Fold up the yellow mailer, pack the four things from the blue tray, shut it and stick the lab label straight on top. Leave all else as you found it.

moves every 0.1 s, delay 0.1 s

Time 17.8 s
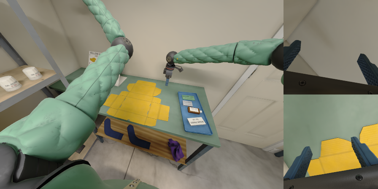C541 R554617420500600500470500405076e626521321 L364444483420455540440549437110e473536376 E517541

L543491496491493524500
L545492496492494524500
L545492496493493524500
L545492496493493524500
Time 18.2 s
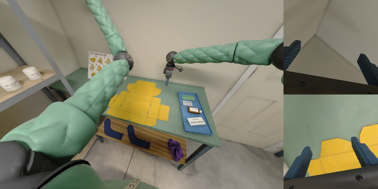C541 R554617420500600500470500405076e626521321 L383441482436435541435518426110e471555377 E517541

L545493494493493524500
L545492492494493524500
L544492492495492525500
L544493491495492525500
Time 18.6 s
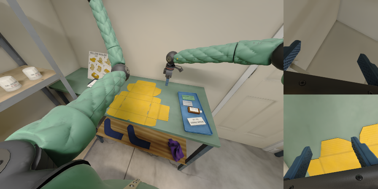C541 R554617420500600500470500405076e626521321 L401439481457421543443488419110e463571377 E517541

L543495491496492525500
L544495491497493525500
L545497491497493525500
L548499490497493525500
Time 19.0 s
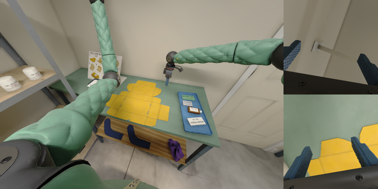C541 R554617420500600500470500405076e626521321 L420437478482412545462464415110e446583376 E517541

L550501490498492525500
L550502490498493525500
L553504490498493526500
L553506489499493525500
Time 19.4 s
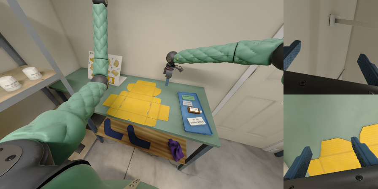C541 R555617420500600500470500405076e626521321 L442438475509413548489451413110e425587375 E517541

L555507488500493525500
L558507487501494526500
L559508485501494526500
L558509483502494525500
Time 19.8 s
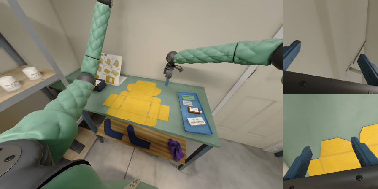C541 R555617420500600500470500405076e627521321 L466443471535421551517452414110e405581372 E517541

L561510481503494526500
L561512481503495526500e465446494
L560514481503496525500e470442493
Re493507506 L559517481503496524500e480441494
